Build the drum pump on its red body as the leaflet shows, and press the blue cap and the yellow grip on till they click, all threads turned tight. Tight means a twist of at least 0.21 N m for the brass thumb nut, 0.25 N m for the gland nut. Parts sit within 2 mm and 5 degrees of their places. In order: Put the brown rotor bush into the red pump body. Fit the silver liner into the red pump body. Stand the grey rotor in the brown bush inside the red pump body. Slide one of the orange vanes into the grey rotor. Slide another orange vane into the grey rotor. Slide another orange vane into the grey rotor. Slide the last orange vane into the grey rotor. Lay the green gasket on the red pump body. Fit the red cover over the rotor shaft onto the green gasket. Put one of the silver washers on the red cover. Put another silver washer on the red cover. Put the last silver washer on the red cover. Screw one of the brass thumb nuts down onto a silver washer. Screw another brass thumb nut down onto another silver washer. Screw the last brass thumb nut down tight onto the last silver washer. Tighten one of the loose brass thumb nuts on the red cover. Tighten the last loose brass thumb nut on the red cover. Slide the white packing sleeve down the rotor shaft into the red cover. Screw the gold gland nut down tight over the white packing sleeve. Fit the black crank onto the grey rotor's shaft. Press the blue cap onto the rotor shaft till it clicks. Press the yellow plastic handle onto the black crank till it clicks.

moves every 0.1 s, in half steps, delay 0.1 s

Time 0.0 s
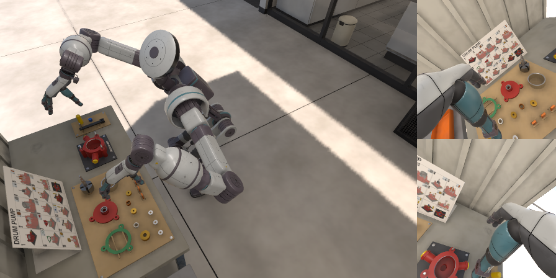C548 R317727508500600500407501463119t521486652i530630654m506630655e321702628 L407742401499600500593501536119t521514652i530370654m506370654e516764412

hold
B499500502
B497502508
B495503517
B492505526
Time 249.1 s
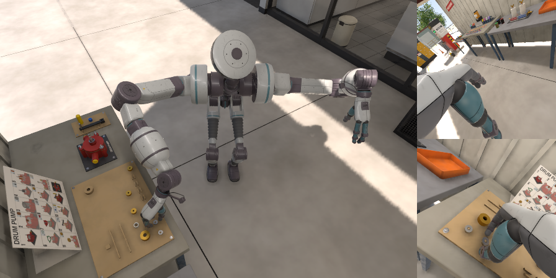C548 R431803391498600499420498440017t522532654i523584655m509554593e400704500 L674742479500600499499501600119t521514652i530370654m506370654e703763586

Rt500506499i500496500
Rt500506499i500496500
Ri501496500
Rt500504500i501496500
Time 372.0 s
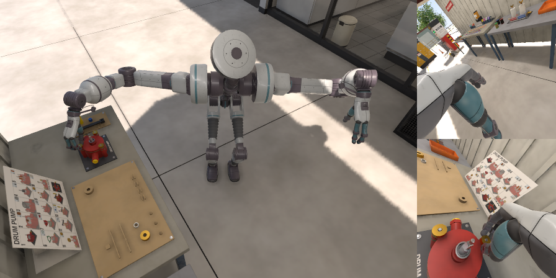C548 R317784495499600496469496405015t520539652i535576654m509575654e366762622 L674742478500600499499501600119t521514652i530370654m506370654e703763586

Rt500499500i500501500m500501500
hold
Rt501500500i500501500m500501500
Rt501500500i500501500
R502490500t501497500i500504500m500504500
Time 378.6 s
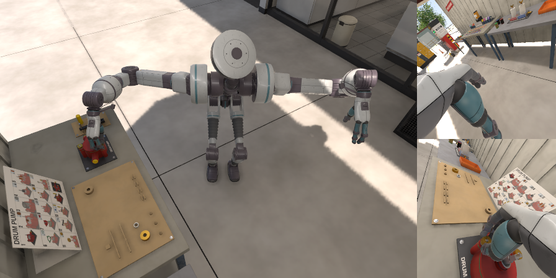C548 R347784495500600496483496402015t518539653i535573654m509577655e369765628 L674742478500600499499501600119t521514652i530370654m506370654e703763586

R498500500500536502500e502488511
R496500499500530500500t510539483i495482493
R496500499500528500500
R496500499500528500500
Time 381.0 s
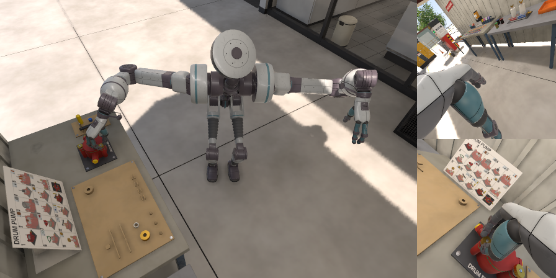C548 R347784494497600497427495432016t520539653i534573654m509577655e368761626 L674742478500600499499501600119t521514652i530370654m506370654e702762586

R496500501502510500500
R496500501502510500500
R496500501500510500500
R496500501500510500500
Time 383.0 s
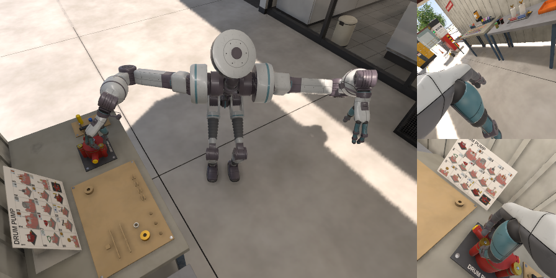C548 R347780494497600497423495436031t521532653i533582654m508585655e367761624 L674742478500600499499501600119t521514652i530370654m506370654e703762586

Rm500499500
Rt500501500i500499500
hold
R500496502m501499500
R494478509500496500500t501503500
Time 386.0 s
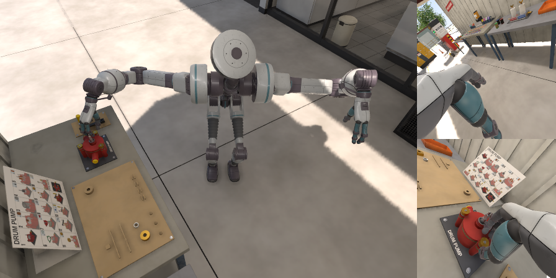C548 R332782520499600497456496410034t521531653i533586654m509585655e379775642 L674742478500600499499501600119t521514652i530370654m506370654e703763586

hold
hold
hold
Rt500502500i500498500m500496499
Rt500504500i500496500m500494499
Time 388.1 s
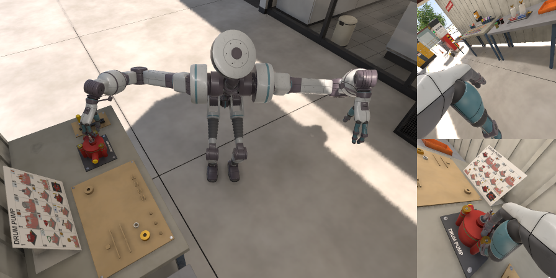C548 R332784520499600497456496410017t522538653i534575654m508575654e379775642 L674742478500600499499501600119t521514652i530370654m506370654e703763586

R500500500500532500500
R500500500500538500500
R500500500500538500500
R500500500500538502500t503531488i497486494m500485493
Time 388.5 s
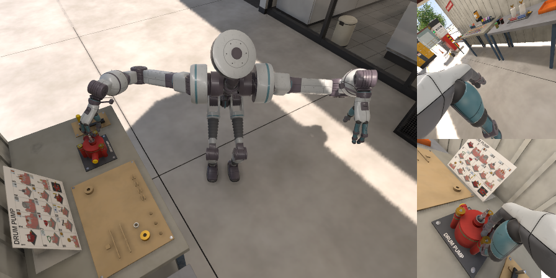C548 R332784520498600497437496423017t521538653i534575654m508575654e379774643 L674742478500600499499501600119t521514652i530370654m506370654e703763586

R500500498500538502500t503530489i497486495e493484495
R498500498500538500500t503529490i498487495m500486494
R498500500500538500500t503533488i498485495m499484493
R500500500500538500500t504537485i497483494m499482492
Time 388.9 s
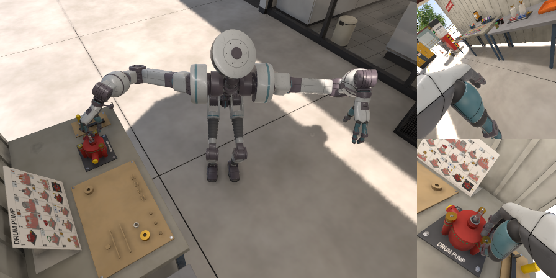C548 R332784520497600497417496444017t521538653i534575654m509575654e378772641 L674742478500600499499501600119t521514652i530370654m506370654e702762586

R500500498500538500500t504539484i496483493m499481491
R498500498502534500500t504538484
R498500500502528500500
R498500500502524500500e487484482
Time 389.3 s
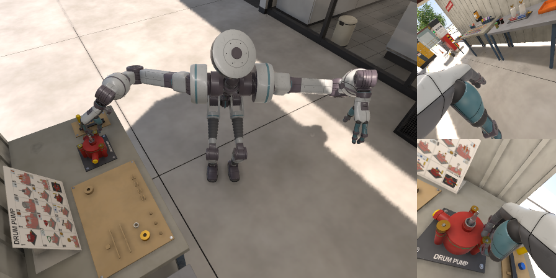C548 R332784519496600498405496468016t521538653i533574654m508575654e375769637 L674742478500600499499501600119t521514652i530370654m506370654e703762586

R498500500500524500500
R498500500500526500500
R498500500502524500500
R498500500502524500500
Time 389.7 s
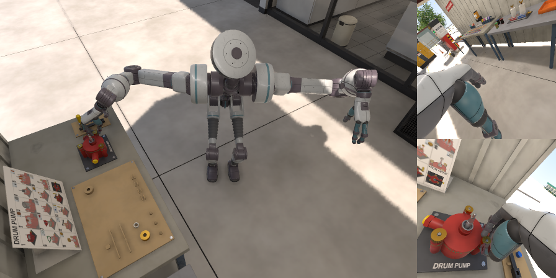C548 R332784519496600499401496487016t521538653i533574654m508575654e372767633 L674742478500600499499501600119t521514652i530370654m506370654e703762586

R498500500500526500500
R498500500500526500500e487480480
R498500500502522500500e488470486
R500500500502514500500e492474489
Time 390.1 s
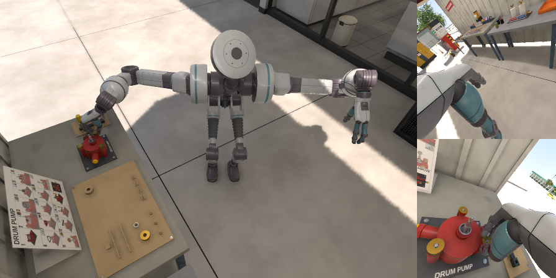C548 R332784519496600500400496506016t521538653i533574654m508575654e369764628 L674742478500600499499501600119t521514652i530370654m506370654e703763586

R500500500500506500500e497480495
Re499484504
Rt504533487i498486494m500484492
Rt503529490i498488496m500486494
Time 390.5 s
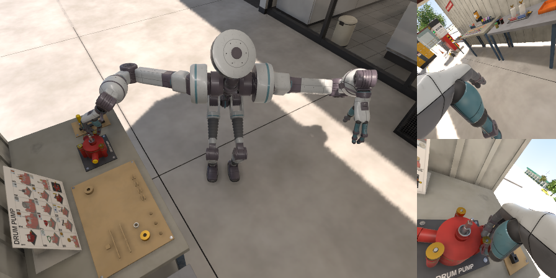C548 R332783519496600500401496511016t521538653i533575654m508575654e368760627 L674742478500600499499501600119t521514652i530370654m506370654e702762586

Rt503528490
Rt502521493i498491497m500489495
R498500500t500507498i499497499m500496498
Rt499500500i500500499m500500499
Rt500500499i500501500m500501500
R500500500t500501500m500501500
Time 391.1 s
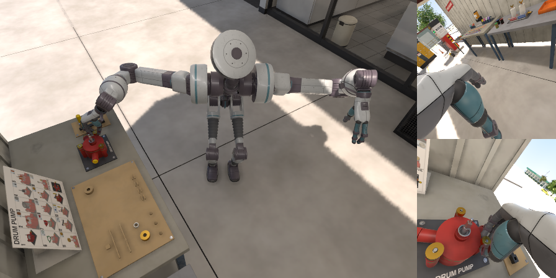C548 R332783519496600500401496511019t521536653i533576654m508576654e368760627 L674742478500600499499501600119t521514652i530370654m506370654e703763586

Rt500501500i500501500m500501500
R500500500500498500500t500498500i500503500m500503500
R500500500500486500500t501495500i500508500m500508500
R500500500500474500500t501493500i500509500m500510500
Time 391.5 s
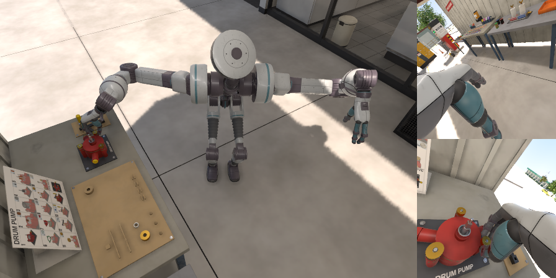C548 R332783519496600500400496509024t521534653i534578654m508579654e369760628 L674742478500600499499501600119t521514652i530370654m506370654e703763586

R500500502500466500500t501496500i500506500m500507500
R500500502500464500500t500499500m500502500
R500500502500464500500
R500500500500462500500
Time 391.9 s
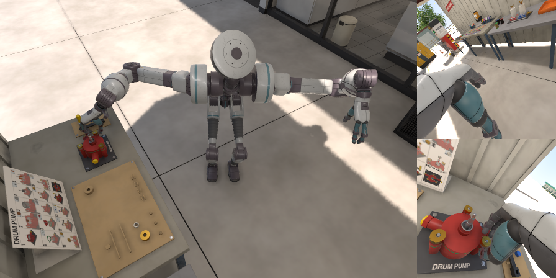C548 R332783519496600500401496483036t521529653i534586654m508587654e372762634 L674742478500600499499501600119t521514652i530370654m506370654e703763586

R500500502498462500500m501499500e521512534
R500500502498464500500
R500500502498464500500
R500502500500462500500
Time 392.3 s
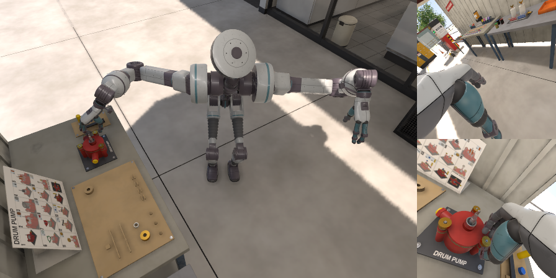C548 R332783519496600499410496456036t521530653i534586654m509586654e376764640 L674742478500600499499501600119t521514652i530370654m506370654e702762586

R500500500500462500500
R500500502498464500500
R500500502498464498500e512508516
R500500502500464498500
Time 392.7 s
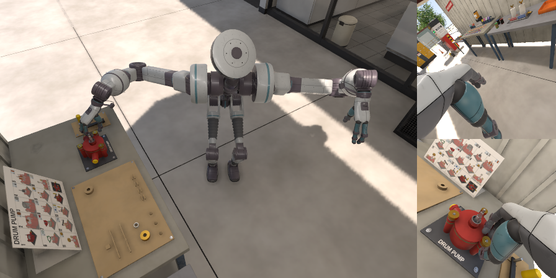C548 R332783520496600497426496433035t521530653i534586654m509586654e378768644 L674742478500600499499501600119t521514652i530370654m506370654e702762586

R500500500500464500500
R500500500498464500500
R500500502498466500500
R498500502500472500500
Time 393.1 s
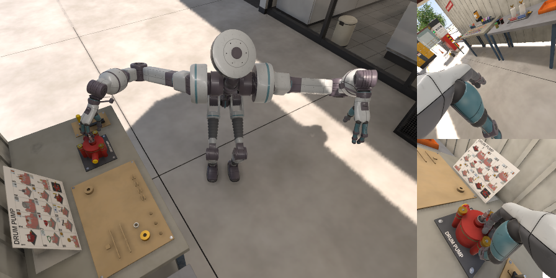C548 R332783520497600496447496415035t521530653i534586654m509586654e380769645 L674742478500600499499501600119t521514652i530370654m506370654e702762586

hold
R500500500500496498500
hold
hold
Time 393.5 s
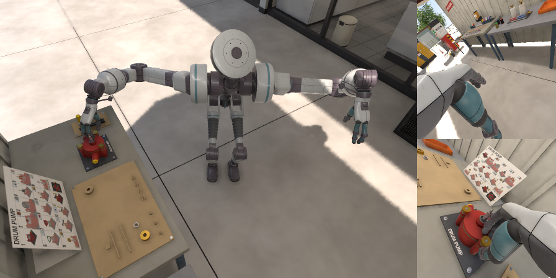C548 R332783520498600496456496410035t521530653i534586654m509586654e380770645 L674742478500600499499501600119t521514652i530370654m506370654e702762586

Rt500501500m500499500
Rt500505500i500497500m500495500
hold
Rm500495500
Rt500504500i500497500m500495500
Ri500497500m500495500
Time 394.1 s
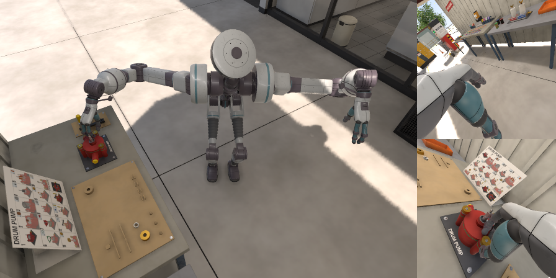C548 R332783520498600496456496410027t522534653i534583654m509581654e380770645 L674742478500600499499501600119t521514652i530370654m506370654e702762586

Rt500503500m500495500
Rt500498500i500497501m500501500
Ri500497501
Ri500496500
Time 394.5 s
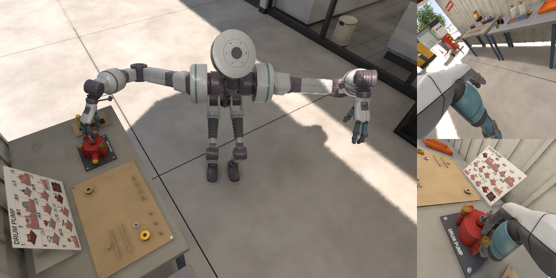C548 R332783520498600496456496410024t521535653i534579655m510579655e380770645 L674742478500600499499501600119t521514652i530370654m506370654e702762586

Ri500494500
Ri500494500
Rt501515497i499493498m499493498
Rt503530490i497487494m499486494
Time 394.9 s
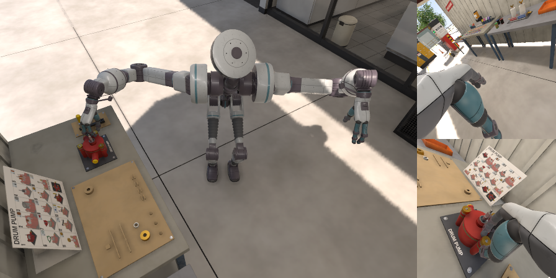C548 R332783520498600496456496410023t521534653i534575656m509579655e380770645 L674742478500600499499501600119t521514652i530370654m506370654e702762586

Rt505540483i496481491m498481491
Rt504533487i497484493m499485493
Rt502525491i498486495m499488495
Rt502528490i498484494m500487495
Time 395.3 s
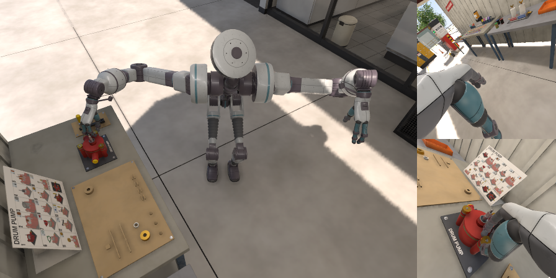C548 R332784520498600496456496410017t522539652i534575654m508577654e380770645 L674742478500600499499501600119t521514652i530370654m506370654e702762586

Rt502525491i498486495m500489495
Rt502527491i498485495m500488495
Rt502526491
R500500500500502500500t501525491i497486495
R500500500500516500500m499489495
R500500498500530500500
R500500498500538500500
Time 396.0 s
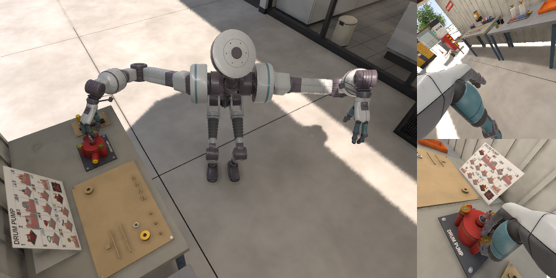C548 R332784520498600497449496414017t522538652i533575654m509577654e380770645 L674742478500600499499501600119t521514652i530370654m506370654e702762586

R500500500500540502500e498484502
R498500500500538502500t502529489i498484494m500487494
R498500500500538500500t502525491i498486495m500489495
R498500500500538500500t502527490i498486495m500488495
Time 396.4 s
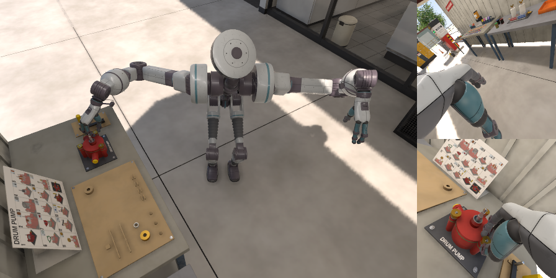C548 R332784520497600497426496433017t521538652i534575654m509577654e379767645 L674742478500600499499501600119t521514652i530370654m506370654e702762586

R498500498500538500500m499488495
R498500498502538500500
R498500500502538500500t503531488i497484494m499486494e483480479
R498500500500534500500t504535486i497482493m499484493
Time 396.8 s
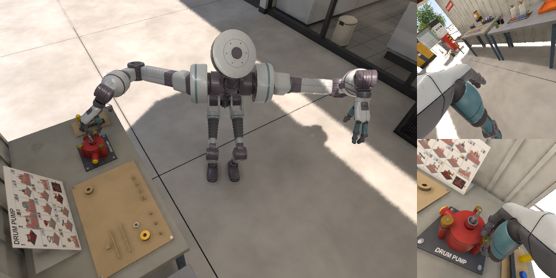C548 R332784520497600498410496457017t521538652i534575654m509577654e377765641 L674742478500600499499501600119t521514652i530370654m506370654e702762586

R498500500500528500500t505537485m499483492
R498500500502526500500
R498500500502524500500i496483493
R498500500502524500500
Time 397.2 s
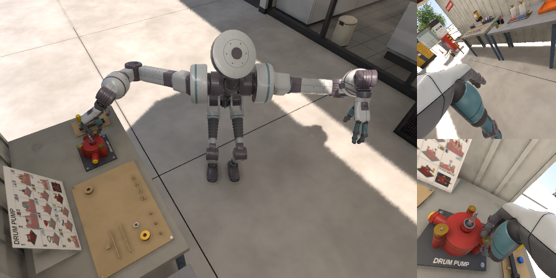C548 R332784519496600499403496477016t519539652i535573654m508577654e374763637 L674742478500600499499501600119t521514652i530370654m506370654e703763586

R498498500502526500500
R498498502500526500500e487488478
R498500502500524500500
R498498502502526500500
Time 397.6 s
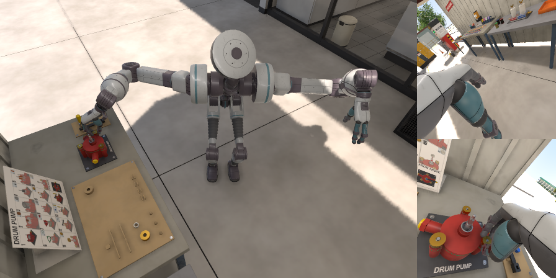C548 R332784519496600499400496496016t518539652i534573654m508577654e371761632 L674742478500600499499501600119t521514652i530370654m506370654e703762586

R498498502502524500500t509537485m499482492
R498500502502516500500
hold
R497498504500502500500
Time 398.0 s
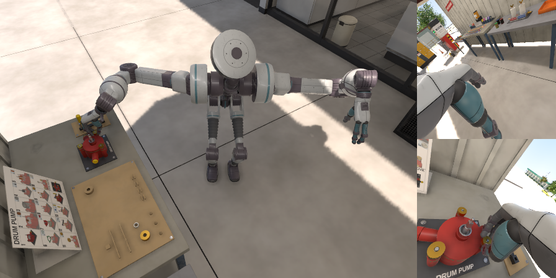C548 R332784519496600500401496510015t518539652i534572654m508577654e368760627 L674742478500600499499501600119t521514652i530370654m506370654e702762586

hold
hold
R500500500
Rt509537484
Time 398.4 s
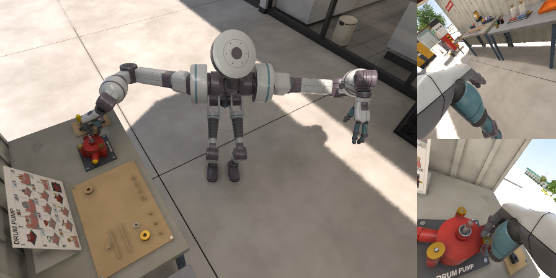C548 R332784519496600500401496511015t519539652i534573654m507576654e368760627 L674742478500600499499501600119t521514652i530370654m506370654e703762586

hold
hold
R500500500
hold
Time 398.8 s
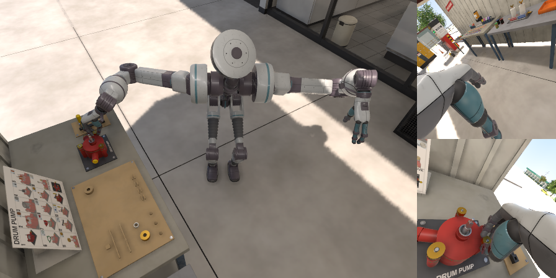C548 R332784519495600500401495511015t521539652i534573654m507576654e368760627 L674742478500600499499501600119t521514652i530370654m506370654e702762586

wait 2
R498500502t505526491i497488496m500487495
R497498504t501508498i499496499m500496499
Rt499500500i500501500m500501500
Rt499500500
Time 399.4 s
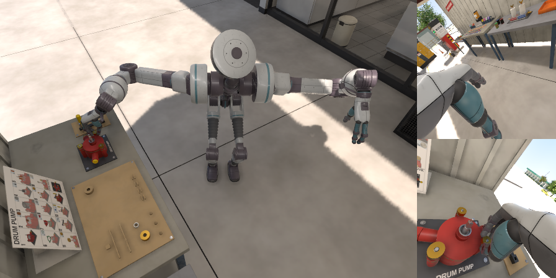C548 R332783519496600500401496510017t521538653i534574654m507577654e368760627 L674742478500600499499501600119t521514652i530370654m506370654e703762586

Rt500500499
R500500502500498500500i500501500m500501500
R500500502500486500500t500498499i500503500m500504500
R500500502500474500500t500494500i500510500m501509500
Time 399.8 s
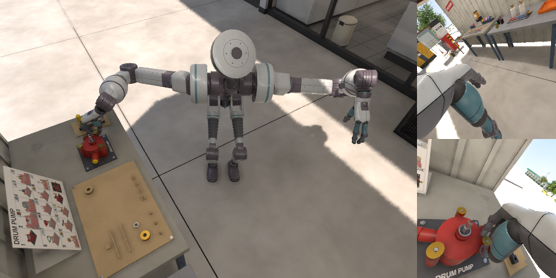C548 R332783519496600500400496508021t521536652i534575654m507578654e368760627 L674742478500600499499501600119t521514652i530370654m506370654e702762586

R500500502500466500500t500493501i499511500m501509500
R500500502500464500500i499508500m501505500
R500500502500462500500t500498501i499503501m501500501e520508538
R500500500500462500500t500501500
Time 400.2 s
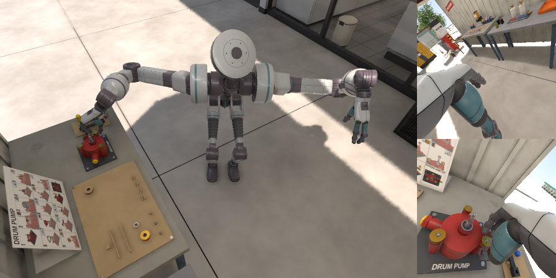C548 R332783520496600500402496483037t521529653i534586654m508587654e372762633 L674742478500600499499501600119t521514652i530370654m506370654e702762586

R500500502498464498500i500499500m501499500
R500500502498464498500
R500500502498462500500
R500500502498462500500
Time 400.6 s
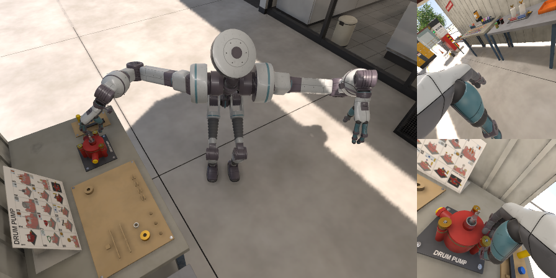C548 R332783520496600499410496456035t521530653i533585654m509586654e375764640 L674742478500600499499501600119t521514652i530370654m506370654e702762586

R500498502498462500500e515508521
R500498502500464500500
R500500502500464500500
R500500500498462500500
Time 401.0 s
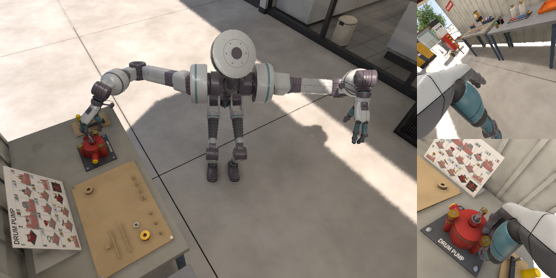C548 R332783520496600498426496433035t521530653i533585654m509586654e378766644 L674742478500600499499501600119t521514652i530370654m506370654e702763586

R500500500498464500500
R500500502500466500500
R500500502500468500500
R498500500500472498500
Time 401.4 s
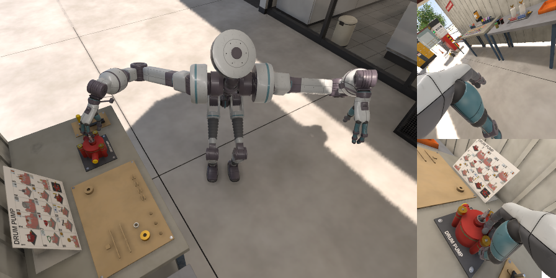C548 R332783520497600497447496415035t521530653i533585654m509586654e380769645 L674742478500600499499501600119t521514652i530370654m506370654e702762586

R500500500500484498500
hold
hold
R500500500
Ri500499500m500499500
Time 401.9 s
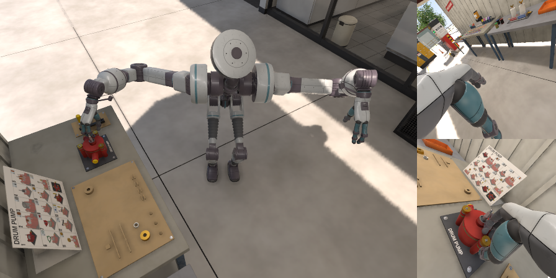C548 R332783520498600497456496410035t521530653i533585654m509586654e380770645 L674742478500600499499501600119t521514652i530370654m506370654e703762586

Rt500504500i500496500m500496500
hold
Rt500504500i500496500m500495500
Rt500504500i500496500m500495500
Ri500496500
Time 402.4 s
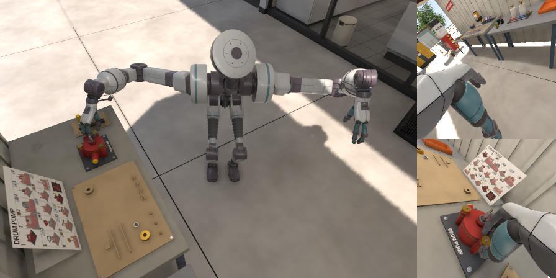C548 R332783520498600497456496410027t521534653i533581654m509582654e380770645 L674742478500600499499501600119t521514652i530370654m506370654e702762586

Rt500503500i500496500m500495500
Rt500503500i500498500m500501500
Rt501513496i499494498m499494497
Rt503528490i498487495m499487494
Rt505539484i497481493m499481491
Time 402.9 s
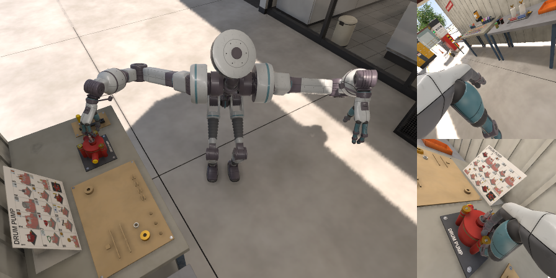C548 R332783520498600497456496410020t521538653i534578654m509578654e380770645 L674742478500600499499501600119t521514652i530370654m506370654e703762586

Rt505537484
Ri497481493m499482492
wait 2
R500500498500510500500
R500500498500520500500e501488506
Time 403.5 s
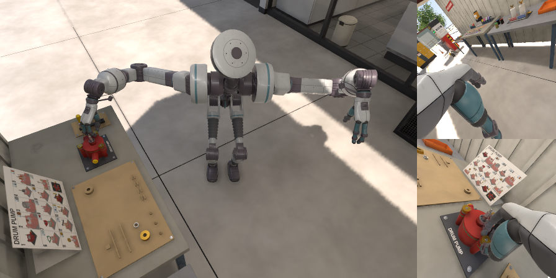C548 R332783520498600497455496411016t521540652i534577654m509576653e380770645 L674742478500600499499501600119t521514652i530370654m506370654e702762586

R500500498500526500500
R500500498500526500500
R500500498500526500500
R498500498500526500500
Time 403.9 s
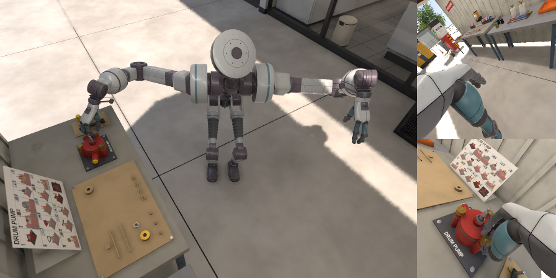C548 R332783520498600497440496420016t519540652i534576654m509576653e380768646 L674742478500600499499501600119t521514652i530370654m506370654e703762586

R498500500500526502500
R498500500500526502500t509537484
R498500500500528500500
R498500500500526500500
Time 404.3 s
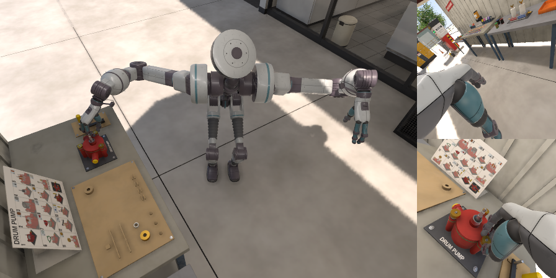C548 R332783520497600497426496433016t518540652i534576654m509577654e379767645 L674742478500600499499501600119t521514652i530370654m506370654e703762586

R498500500500520500500
R498500500500514500500
R496500499500510500500t511537484i496482493
R496500499500510500500
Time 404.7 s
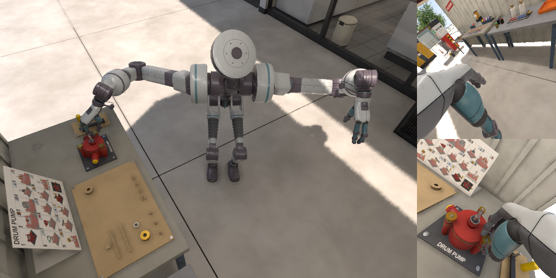C548 R332783520497600498418496443016t518540652i534576654m509577654e378766643 L674742478500600499499501600119t521514652i530370654m506370654e703762586

R498500502500510500500
R498500502502510500500e496486499
R496500499502510500500
R496500501500510500500
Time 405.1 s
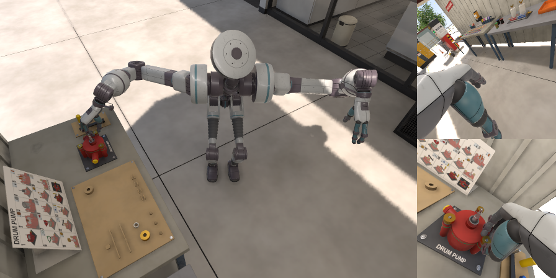C548 R332783520497600498415496448016t519540652i534576654m509577654e377765643 L674742478500600499499501600119t521514652i530370654m506370654e703763586

R496500501500510500500
R498500502500510500500t512537484i496482493m499481492
R498500502500510500500
R496500501500510500500
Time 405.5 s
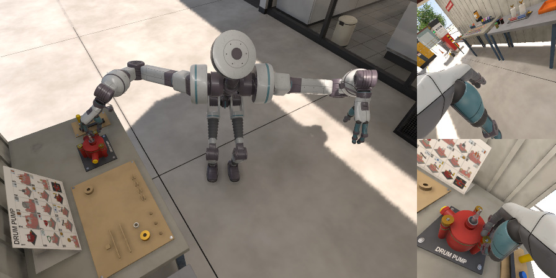C548 R332783520497600498411496454016t521540652i534575654m509577654e377764642 L674742478500600499499501600119t521514652i530370654m506370654e703763586

R498500502500510500500
R498500502500512500500
R498500502500512500500
R498500502500510500500
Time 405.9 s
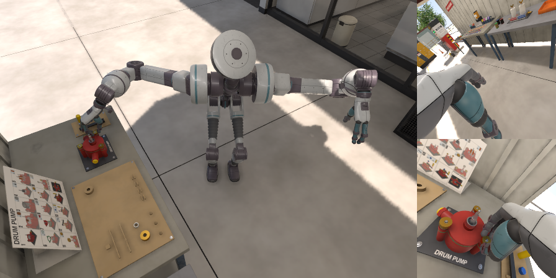C548 R332783520496600498409496460016t521539652i534575654m509577654e376764641 L674742478500600499499501600119t521514652i530370654m506370654e703763586

R500500500500500500500
hold
hold
hold
